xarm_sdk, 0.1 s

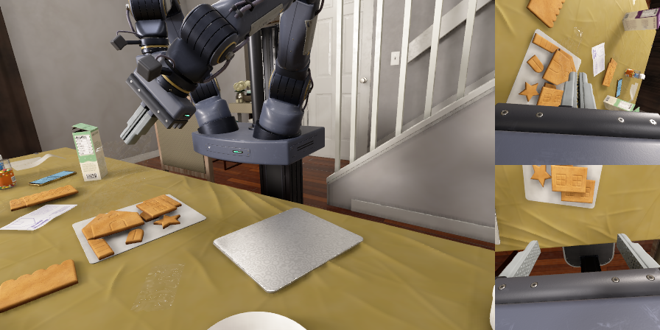R 441 63 261, 0 0 -100, 0 -100 0, 110. L 622 211 226, 39 -62 -68, 14 -69 71, 2. Camera 883 708 312, -72 -63 -29, -63 77 -7
right.set_servo_cartesian([440.9, 62.7, 261.0, 179.9, 0.2, 0.0])
right.set_gripper_position(850)
left.set_servo_cartesian([621.7, 210.9, 225.7, 133.8, -10.5, 22.1])
left.set_gripper_position(12)

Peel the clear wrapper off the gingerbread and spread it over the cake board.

right.set_servo_cartesian([441.0, 62.6, 261.0, 180.0, 0.1, 0.1])
left.set_servo_cartesian([611.6, 253.8, 226.6, 134.0, -10.4, 37.1])
left.set_gripper_position(0)
